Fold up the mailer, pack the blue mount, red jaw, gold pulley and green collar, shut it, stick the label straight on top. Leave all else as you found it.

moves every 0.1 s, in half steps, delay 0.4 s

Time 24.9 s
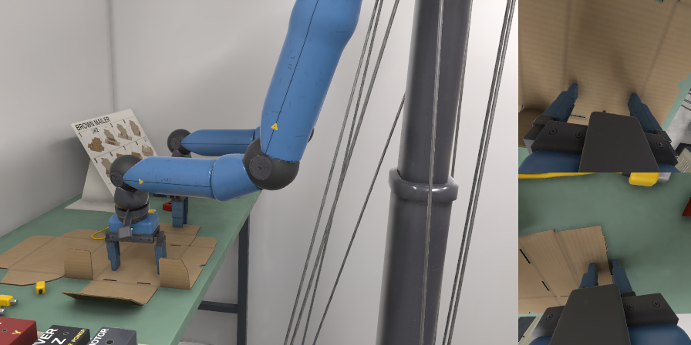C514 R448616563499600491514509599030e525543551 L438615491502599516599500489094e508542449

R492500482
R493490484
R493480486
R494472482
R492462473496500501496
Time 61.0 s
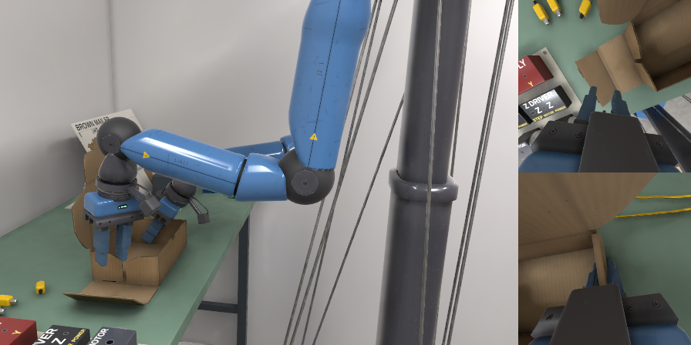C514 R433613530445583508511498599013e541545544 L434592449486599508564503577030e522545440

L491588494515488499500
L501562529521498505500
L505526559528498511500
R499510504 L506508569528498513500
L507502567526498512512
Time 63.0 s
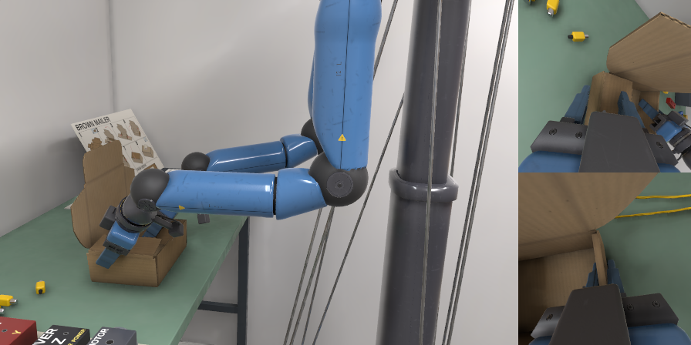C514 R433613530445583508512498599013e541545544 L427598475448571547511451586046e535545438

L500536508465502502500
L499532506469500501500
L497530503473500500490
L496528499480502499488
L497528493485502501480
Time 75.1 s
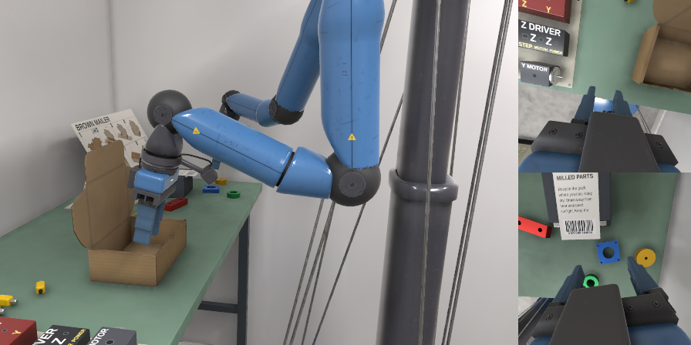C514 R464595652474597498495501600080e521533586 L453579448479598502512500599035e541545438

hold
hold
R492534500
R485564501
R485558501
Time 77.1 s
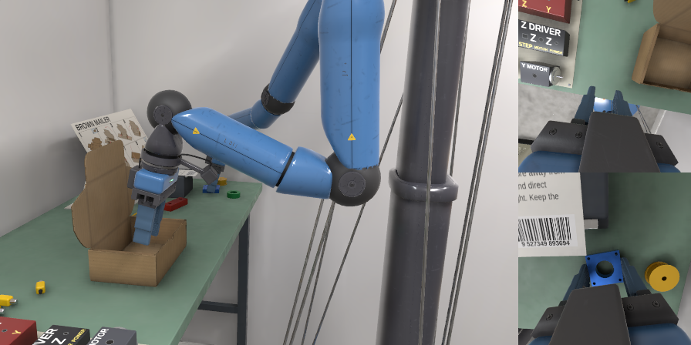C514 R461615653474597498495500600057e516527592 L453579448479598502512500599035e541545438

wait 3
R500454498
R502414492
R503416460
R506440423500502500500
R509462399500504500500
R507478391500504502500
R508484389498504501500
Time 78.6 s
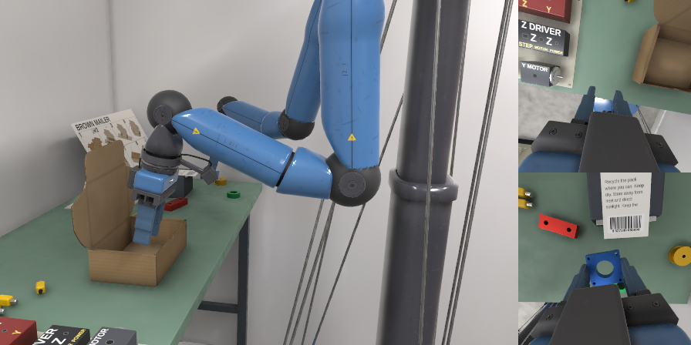C514 R462596627474597500499500600057e529542566 L453579448479598502512500599035e541545438

R501486391500504502500
R495488392
R480490395498504500500
R462494399498504500500
R452496400
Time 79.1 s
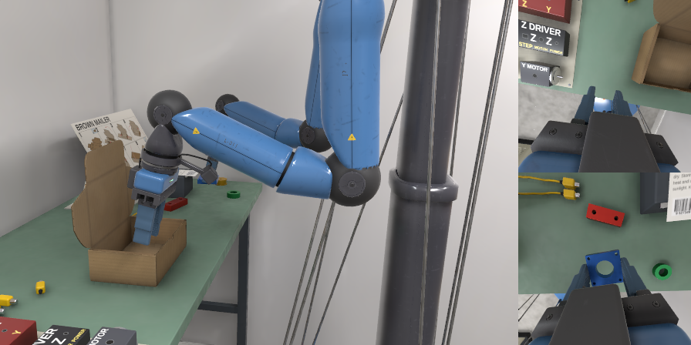C514 R464591598474597501502499600057e542545549 L453579448479598502512500599035e541545438

R449496402498504500500
R449496402
R449496402500504502500
R450496400
R450494400498502500500
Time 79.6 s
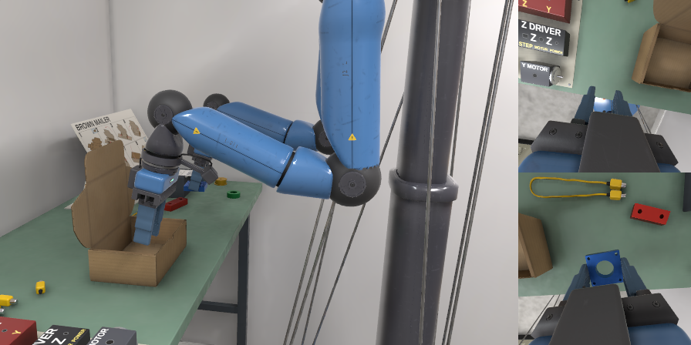C514 R457589569474597502505500600057e547546545 L453579448479598502512500599035e541545438

R449494402498504500500
R449496402
R449498402500504502500
R451504404
R465538430500502500500
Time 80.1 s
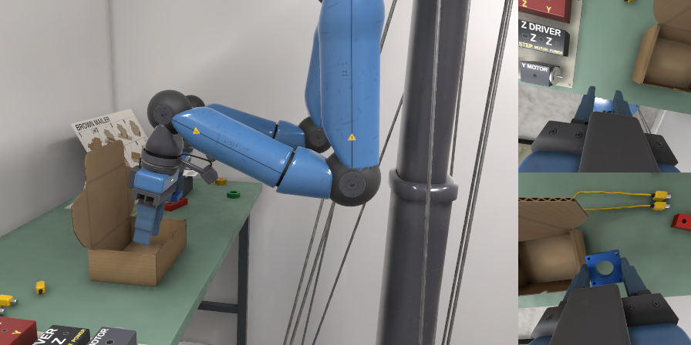C514 R443588542474597503509500600057e537545545 L453579448479598502512500599035e541545438

R481576459
R492596482
R499596498
R501574504
R501544504498500500512
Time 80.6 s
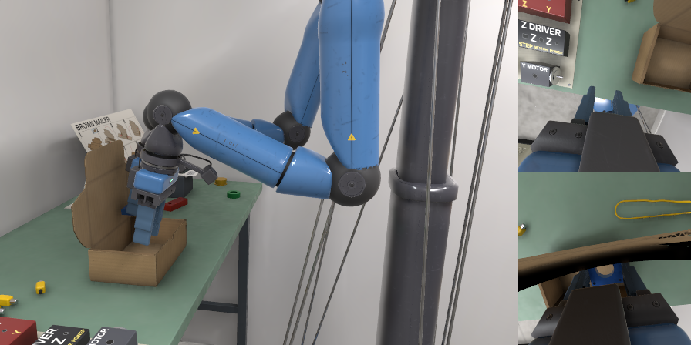C514 R430592518475597504512499599057e521542538 L453579448479598502512500599035e541545438

R500520502
hold
hold
hold
hold
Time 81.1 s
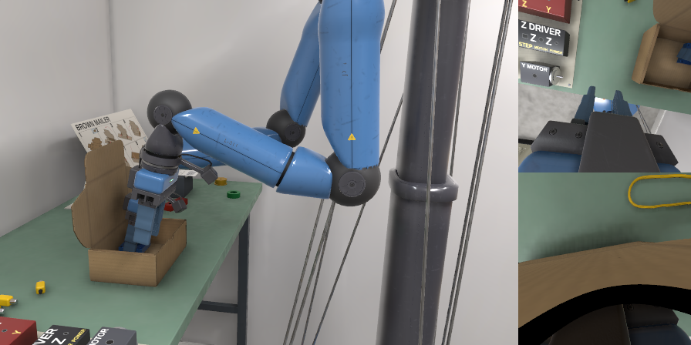C514 R429613515475597503513500599057e519541537 L453579448479598502512500599035e541545438

hold
hold
R500456500
R502412500
R501394502
R504398511500498500485
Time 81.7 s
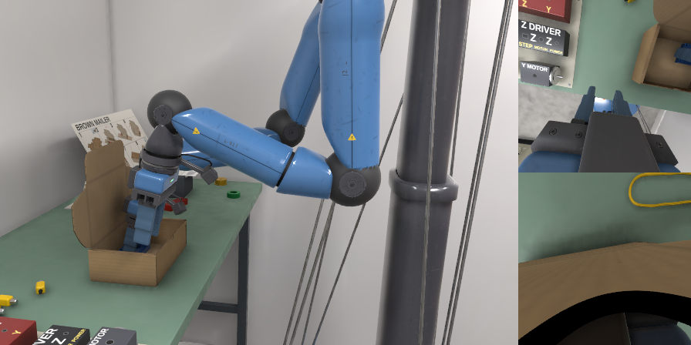C514 R429614515475597503513500599069e518541537 L453579448479598502512500599035e541545438

R515426541502484499500
R530460573503468497500
R538488593501462496500
R538502599501460496500
R538506601503460497500
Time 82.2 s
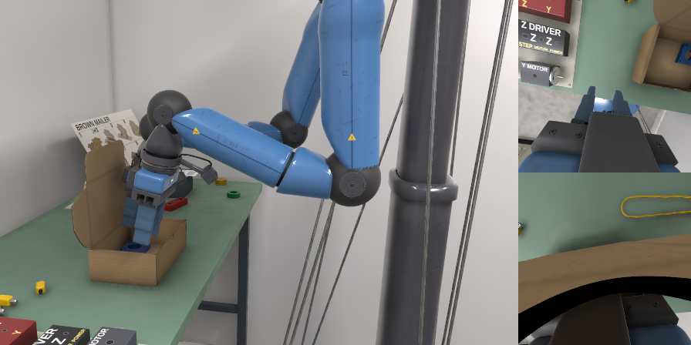C514 R429593516474597503512501599069e521542538 L453579448479598502512500599035e541545438

R536506599503460497500
R530506600503460497500
R519506603505460497500
R504504604505460497500
R492502605503460497500
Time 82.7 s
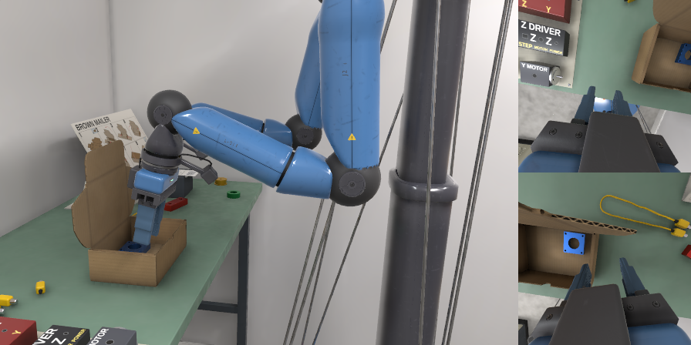C514 R439589541477597495478499597054e531544545 L453579448479598502512500599035e541545438

R487500606503458495500
R487500608503458495500
R487500606503460497500
R487500606505460497500
R490502604505458497500
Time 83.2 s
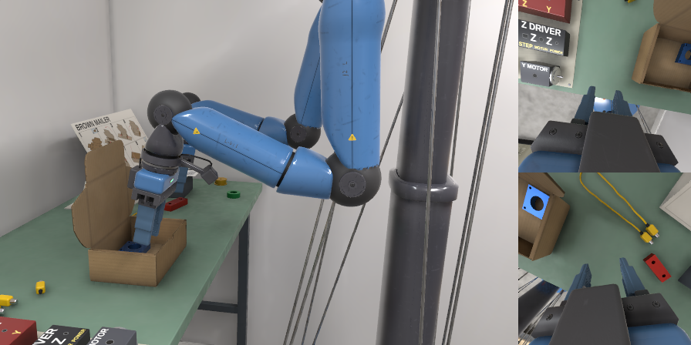C514 R443590569483598490443499582054e528544551 L453579448479598503512500599035e541545438

R489512598503460497500
R491538564502474499500
R495560528
R498552508502498500500
R500530502
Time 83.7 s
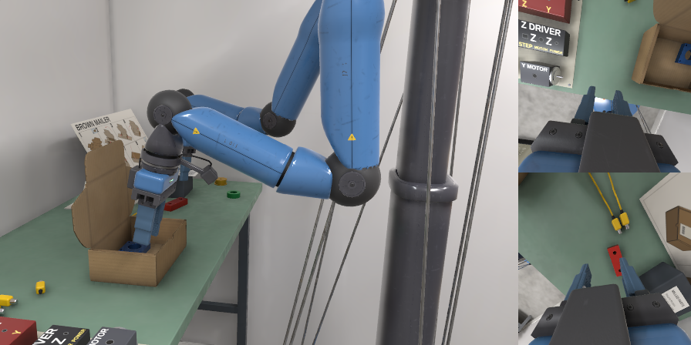C514 R440591598491599487416500553054e513537565 L453579448479598502512500599035e541545438

R500512500
R500504500
R500502500
hold
hold
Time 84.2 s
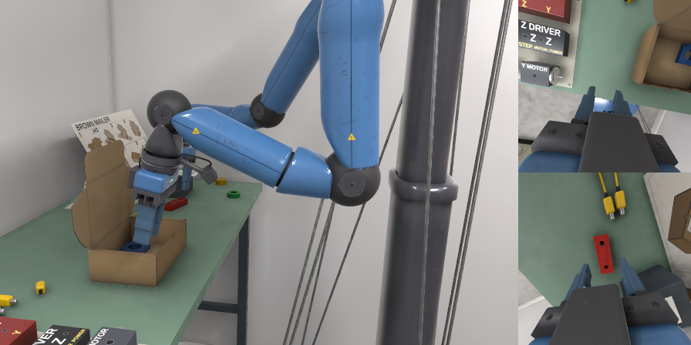C514 R439602608494599487410500543054e508533571 L453579448479598502512500599035e541545438

hold
hold
hold
R500498498
hold
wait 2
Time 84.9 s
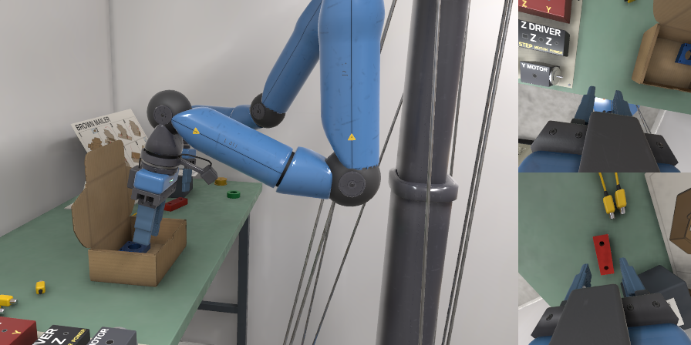C514 R439603607494599487410500543054e508533571 L453579448479598502512500599035e541545438

R498534491
R495564485500502500500
R497560487
R498538491
R499518494
hold
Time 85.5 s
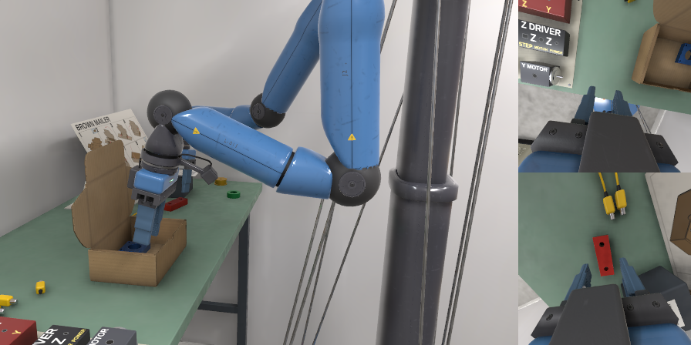C514 R438605607494599487410500543054e508533571 L453579448479598502512500599035e541545438

hold
R500500500500500500460
R500500500500500500460
R500498500500500500460
hold
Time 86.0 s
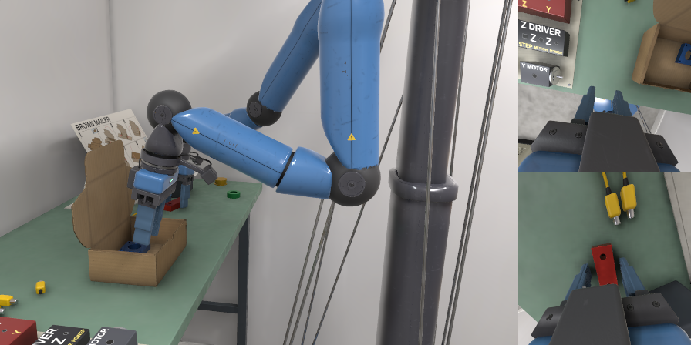C514 R438615604494599487410500544054e506532571 L453579448479598502512500599035e541545438

R500500500500500500461
hold
hold
hold
hold
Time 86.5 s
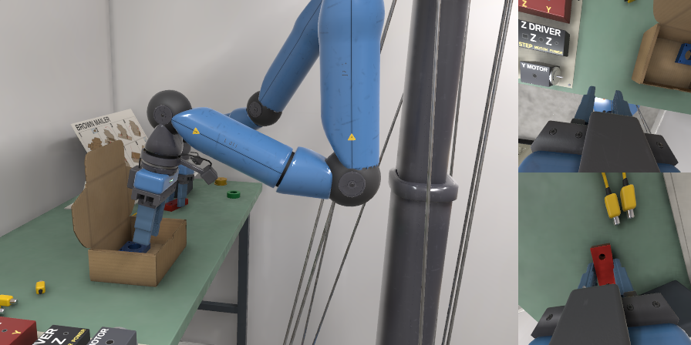C514 R438615604494599487410500544032e506532571 L453579448479598502512500599035e541545438

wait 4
R500502502
hold
hold
hold
R500456498
R502414492500502500500
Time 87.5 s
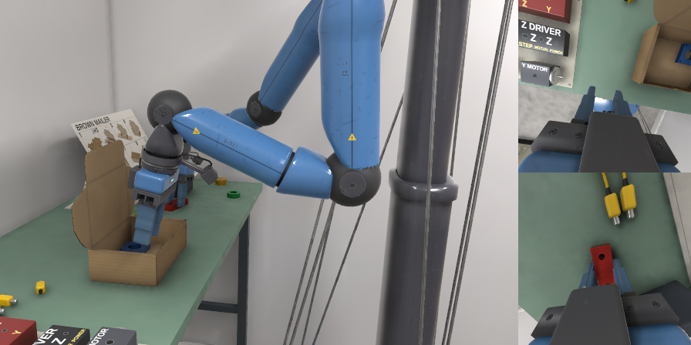C514 R438615604494599487410500544031e506532571 L453579448479598502512500599035e541545438

R507412463500512500500
R513436427500522500500
R516458405500528500500
R516472397498532500500
R514480396498532500500
R514480396498532500500
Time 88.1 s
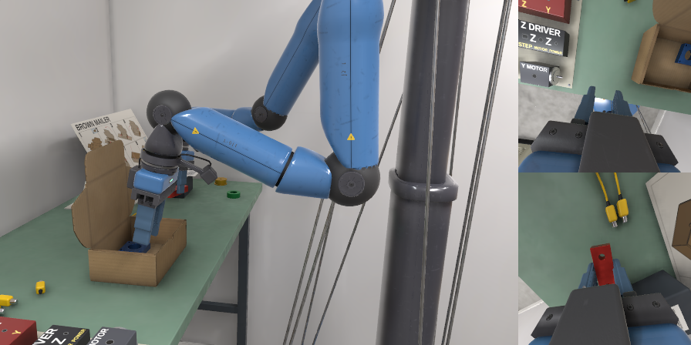C514 R438602601493599488412500547031e510536567 L453579449479598502512500599035e541545438

R516480397498532500500
R516480397498532500500
R511482394500532500500
R501486393500532500500
R490492393498532500500
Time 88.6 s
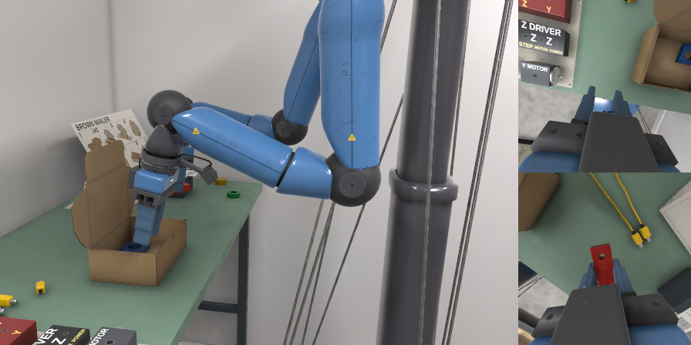C514 R442594574490599490429500571031e523542553 L453579448479598502512500599035e541545438

R484494395498532500500
R479494396498532500500
R479496396498532500500
R479494396500532500500
R480494395500532500500
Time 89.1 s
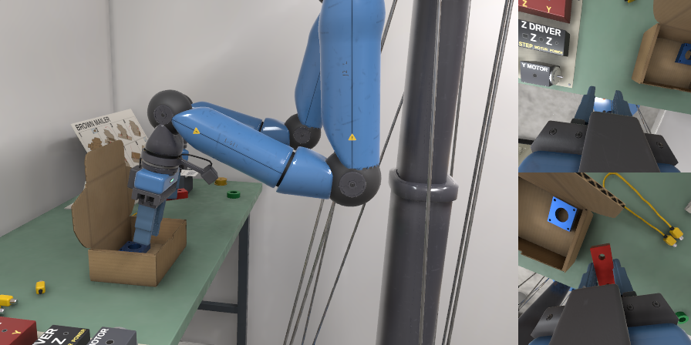C514 R443590545488599494454500589031e529544546 L453579448479598502512500599035e541545438

R482494395498532501500
R482496395498532501500
R481498397500534500500
R481508405500532500500
R486542431498522500500
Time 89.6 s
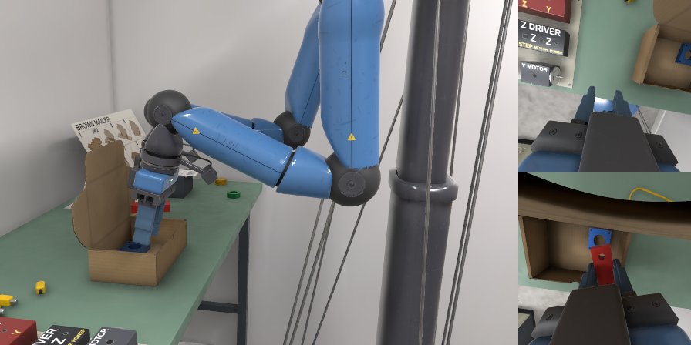C514 R437589516487599498483500599031e521542539 L453579448479598502512500599035e541545438

R493578461498510500500
R499596485
R500592500
R501570504500500502500
R501542504500500502512
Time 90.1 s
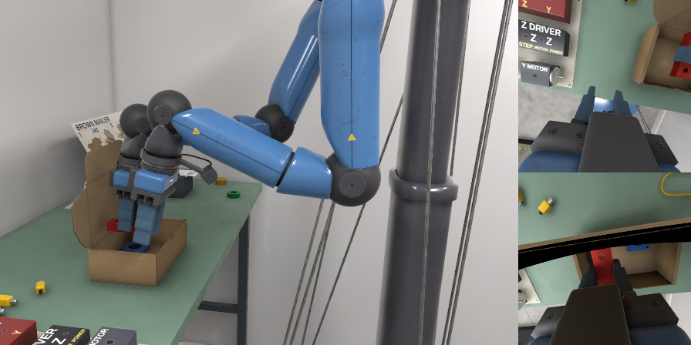C514 R432593491487599502511500599031e510536527 L453579448479598502512500599035e541545438

R500518502
hold
hold
hold
hold
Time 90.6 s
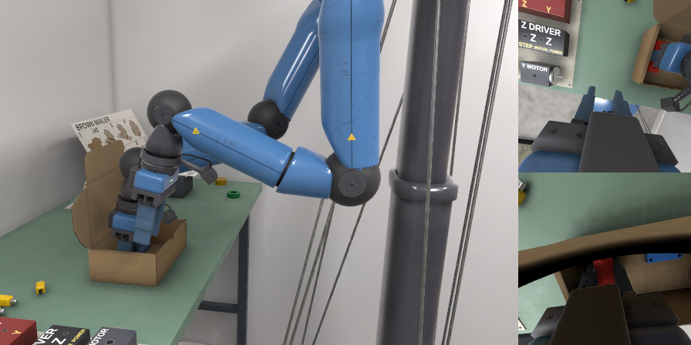C514 R432613489486599502513500599031e508535525 L453579448479598502512500599035e541545438

hold
hold
R500456500
R502412500
R501392502
R503396513500502500527
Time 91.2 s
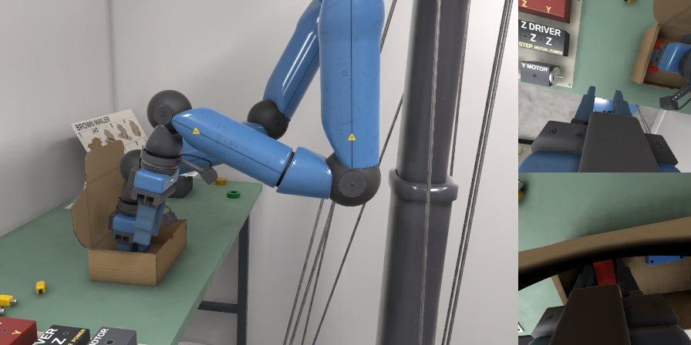C514 R431614489486599501512500599043e508534525 L453579448479598502512500599035e541545438

R505420548502506500500
R511450585502512500500
R514474604501516502500
R515488612503516503500
R514492614503516503500
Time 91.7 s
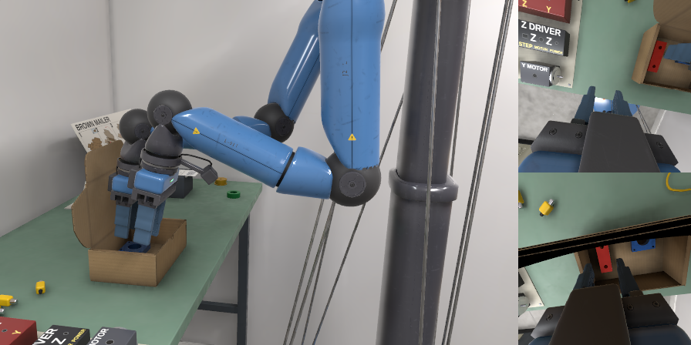C514 R432591491485599501513501599043e511536527 L453579448479598503512500599035e541545438

R515492612503516503500
R515492612503516503500
R515492612503516503500
R515494612503516503500
R515494612505516505500
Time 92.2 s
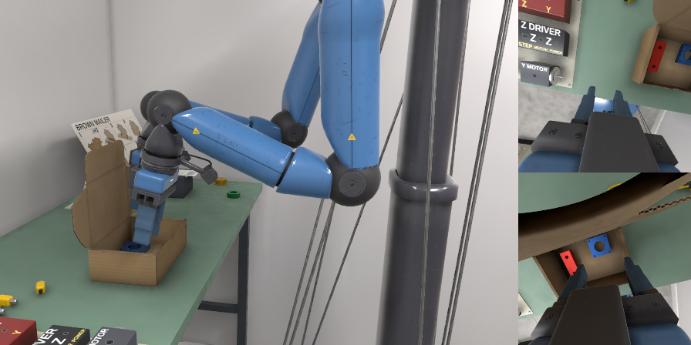C514 R436585520483598505528500596070e520542538 L453579448479598502512500599035e541545438

R515492612505516505500
R515492612503516503500
R513492610503516503500
R515492612503516503500
R515492612503516503500
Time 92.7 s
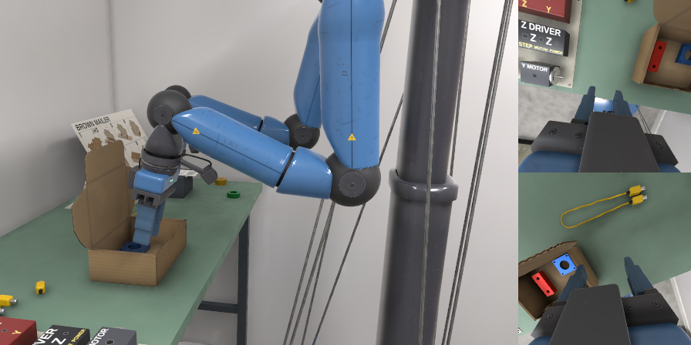C514 R440583551481598511542498591070e529544545 L453579448479598503512500599035e541545438

R515492612503516505500
R515494610503514505500
R517496611505514503500
R521502610505516503500
R528510609503516503500
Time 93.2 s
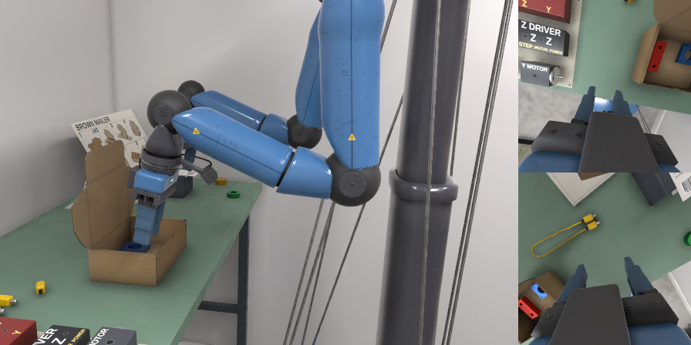C514 R445581582480597515555498584070e531544550 L453579448479598503512500599035e541545438

R530514608503516503500
R532514608503516503500
R532516606503516503500
R532516606503516505500
R532516606503516505500
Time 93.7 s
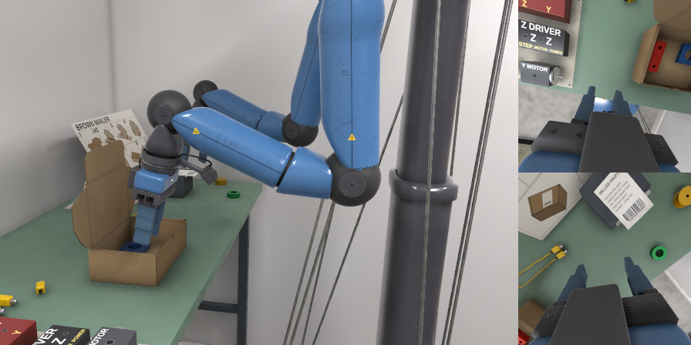C514 R452582612479596521566498575070e529543556 L453579448479598503512500599035e541545438

R532514606503516503500
R532514608503516503500
R530514606503516503500
R530518606503516503500
R528526599503516503500
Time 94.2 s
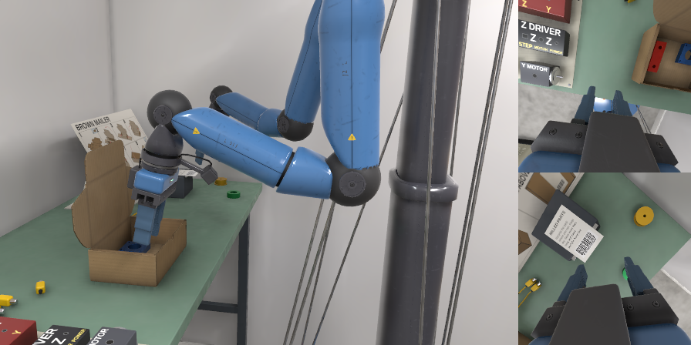C514 R461586641479594526577499564070e527541566 L453579448479598503512500599035e541545438

R516546570503510503500
R504562534
R499552514
R497530505
R498514501
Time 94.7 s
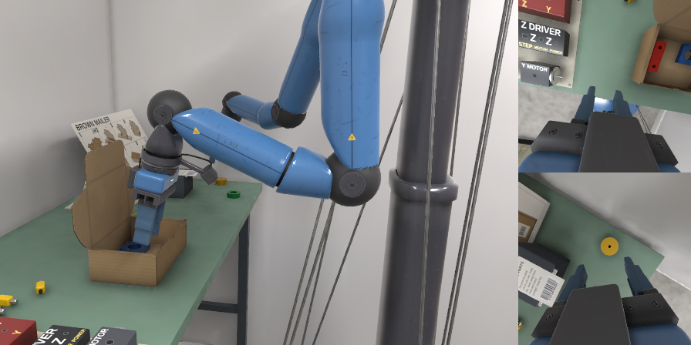C514 R470593669481593531585500552070e523535582 L453579448479598502512500599035e541545438

R500506500
hold
R500500500500502500500
R498500500
hold
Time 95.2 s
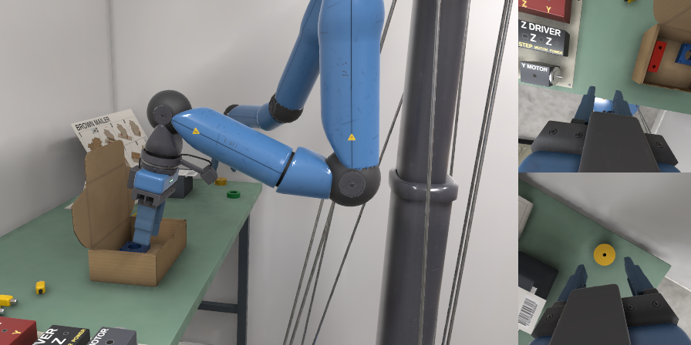C514 R470603673481593532586500552070e521532587 L453579448479598502512500599035e541545438

hold
hold
R493528513
R488558526
R488556524
R492538517
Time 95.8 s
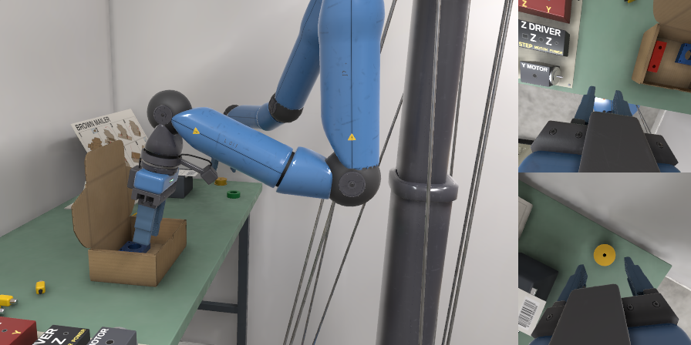C514 R470603673481593532586500551070e521532587 L453579448479598502512500599035e541545438

R496520507
R500504502
hold
R500498500500500500460
R500500500500500500460
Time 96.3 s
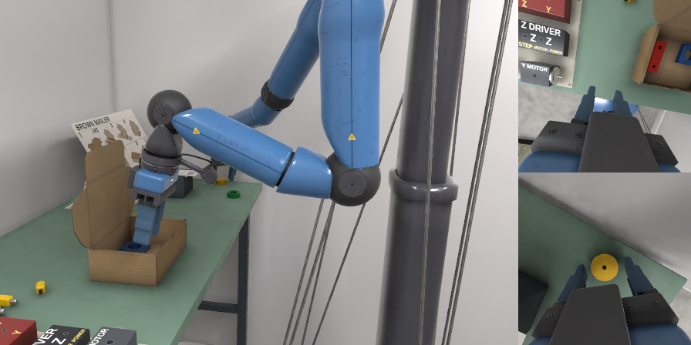C514 R467614678481593532586500551070e515523598 L453579448479598502512500599035e541545438

R500500500500500500460
hold
hold
hold
hold
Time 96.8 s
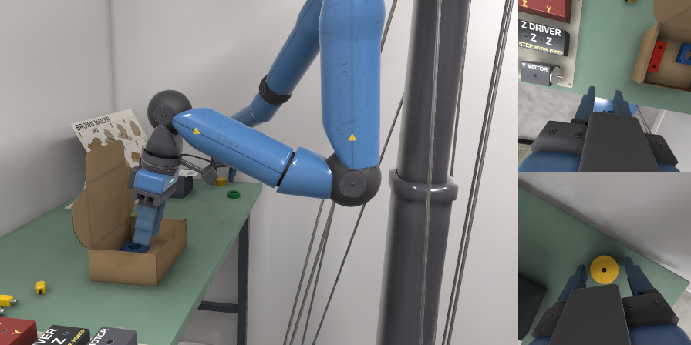C514 R467614678481593532586500551070e514521599 L453579448479598502512500599035e541545438

hold
R500500500500500500460
R500500500500500500460
R500500500500500500490
R500500500500500500490
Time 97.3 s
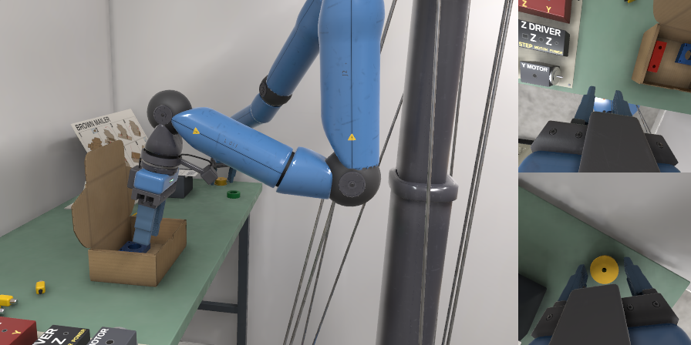C514 R467615678481593532586500551061e514521599 L453579448479598502512500599035e541545438

R500500500500500500490
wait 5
R498470500
R499440498
R500430492
R497440460500494500500
R490454422500486500500
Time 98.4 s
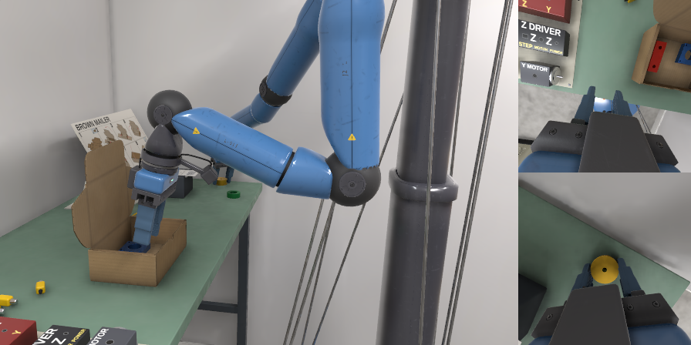C514 R467615678481593532586500551047e514521599 L453579448479598502512500599035e541545438

R487472398500482500500
R485484390500482500500
R485492388500482500500
R485494388500482500500
R485494388500482502500
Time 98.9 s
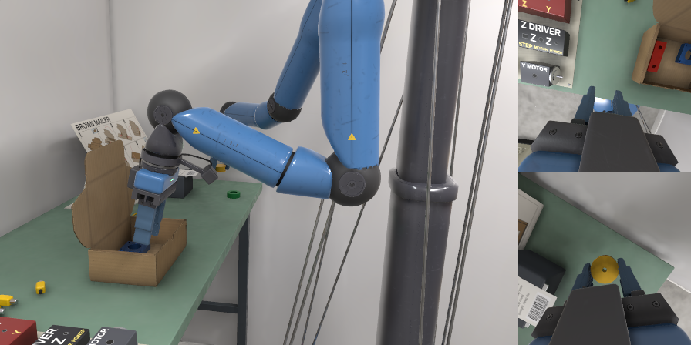C514 R466599669479593531583500555047e521533584 L453579448479598502512500599035e541545438

R485494388498482501500
R485494388498482500500
R484492387500482500500
R484492387500482500500
R485494388500482500500
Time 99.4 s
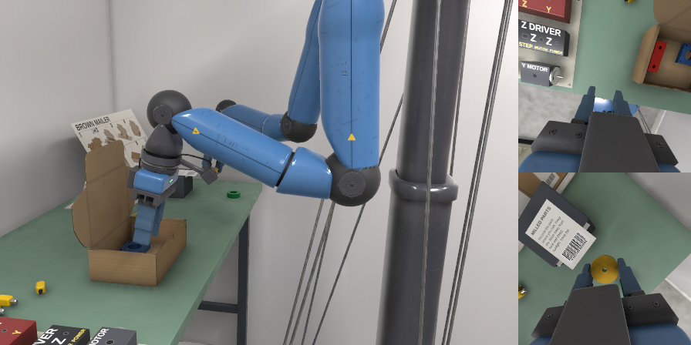C514 R462596639474593528573500568047e530543563 L453579448479598502512500599035e541545438

R485494388498482500500
R485492390498482501500
R485492388500480502500
R485494388500480500500
R484494387498482500500
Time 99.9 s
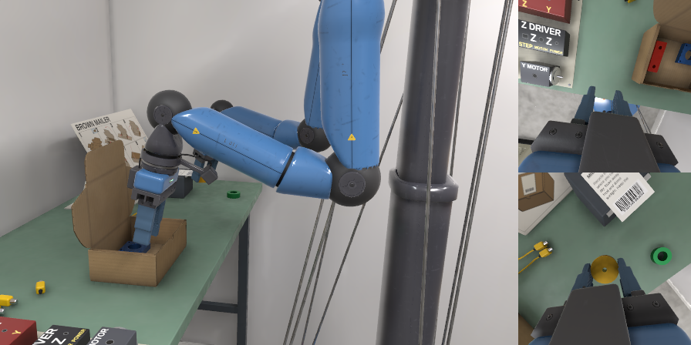C514 R457594608470593523561500579047e540545549 L453579448479598502512500599035e541545438

R484492387498482500500
R485492388498482500500
R486494386498482500500
R484492385500482502500
R484492387500482502500
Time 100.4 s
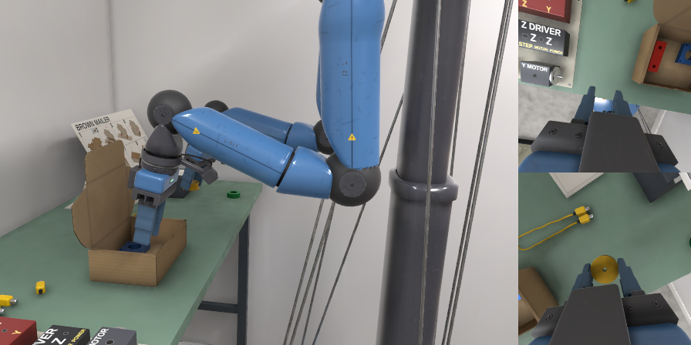C514 R453591577467593517546500589047e549546545 L453579448479598502512500599035e541545438

R484492387498482500500
R484492385498480500500
R484494385498480500500
R484498387498482500500
R486528410500486500500
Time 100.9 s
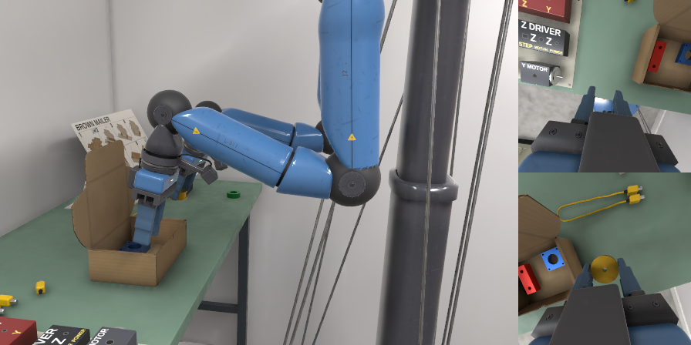C514 R449589547464593512531500595047e549546546 L453579448479598502512500599035e541545438

R491568440500490500500
R495596468
R498604489
R500582498
R500550500498500501512
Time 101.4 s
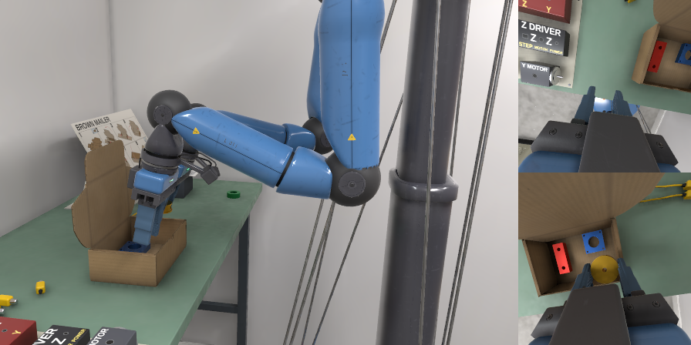C514 R445590518463593506515500599047e540545543 L453579448479598502512500599035e541545438

R500524500
R500508500500500500500
hold
hold
hold
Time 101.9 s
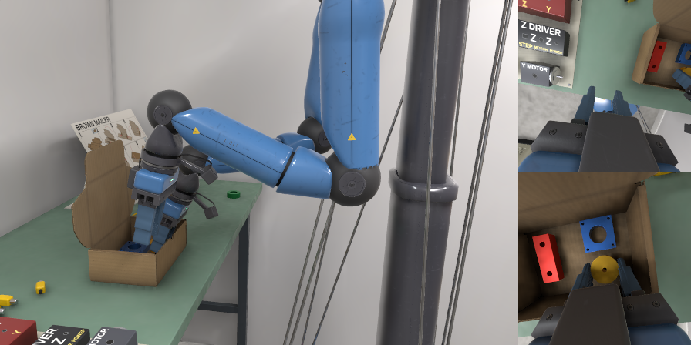C514 R444612514463593504513501599047e538545542 L453579448479598502512500599035e541545438

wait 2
R500456500
R500412502
R501392504
R505396514500502500509
R515426549499514498500
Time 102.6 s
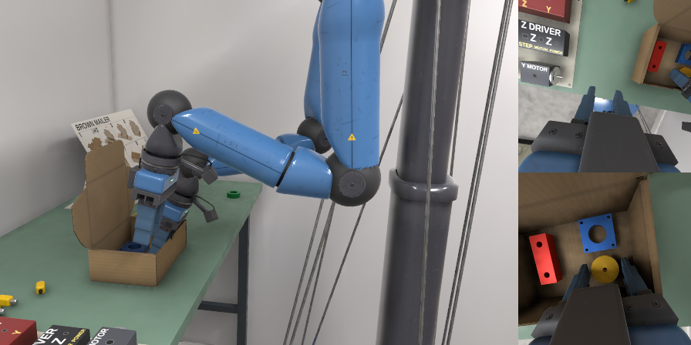C514 R444613514463593504513501599059e538545542 L453579448479598502512500599035e541545438

R525460586497528495500
R531484604495534495500
R533498611495536495500
R533504613495536495500
R533504613497536495500
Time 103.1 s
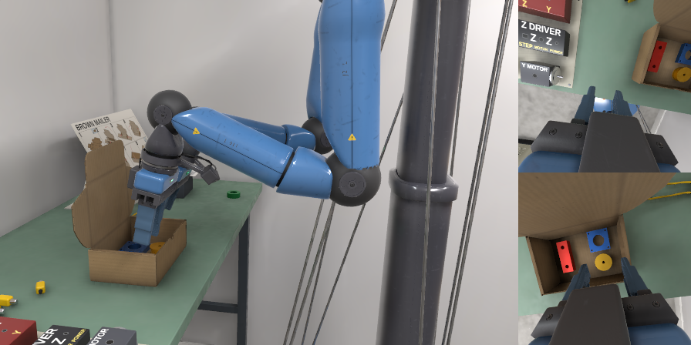C514 R445589519463593505517501599062e541545544 L453579448479598503512500599035e541545438

R533504611497536495500
R533504611497536495500
R533504611497536493500
R535504613496536493500
R535504613495536495500
